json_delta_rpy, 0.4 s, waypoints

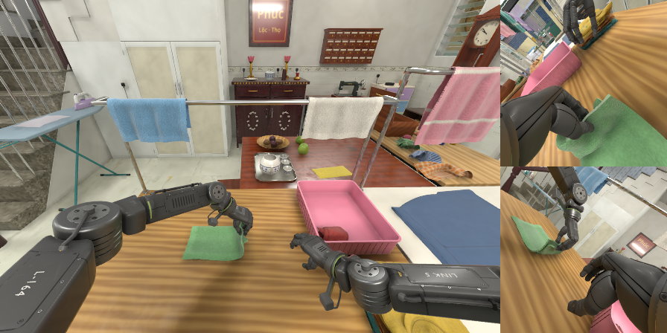R 456 -145 882, 36 20 -91, 80 43 41, 45, tips 12 11 105, 18 68 106, 4 68 105, -11 68 102, -23 69 92. L 572 23 835, -1 2 -100, -4 100 2, 1, tips 13 -29 105, 18 -43 106, 3 -42 107, -10 -40 103, -23 -40 92. Base. Head 0 32. Camera 144 -1 1384, 85 0 -53, 0 -100 0

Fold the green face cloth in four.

{"right": {"position": {"x": -0.1, "y": 0.3, "z": 0.0}, "thumb": {"thumb_x": 0.4, "thumb_y": -0.5, "thumb_z": 0.1}, "index": {"index_x": 0.0, "index_y": -0.1, "index_z": 0.0}, "middle": {"middle_x": 0.0, "middle_y": 0.1, "middle_z": 0.0}, "ring": {"ring_x": 0.2, "ring_y": 0.8, "ring_z": 0.1}, "little": {"little_x": 0.0, "little_y": 0.2, "little_z": 0.0}}, "left": {"position": {"x": -1.5, "y": 29.6, "z": 28.6}, "rotation": {"roll": -5.3, "pitch": -0.3, "yaw": 0.1}, "grip": 0.00, "thumb": {"thumb_x": 4.6, "thumb_y": -34.4, "thumb_z": -18.3}, "index": {"index_x": -2.8, "index_y": 20.2, "index_z": -10.4}, "middle": {"middle_x": 2.1, "middle_y": 12.8, "middle_z": -7.6}, "ring": {"ring_x": 0.4, "ring_y": 1.6, "ring_z": -0.8}}, "base": {"forward": 0.1, "left": -0.2, "turn_left": 0.0}, "head": {"pan": 0.0, "tilt": 0.1}}
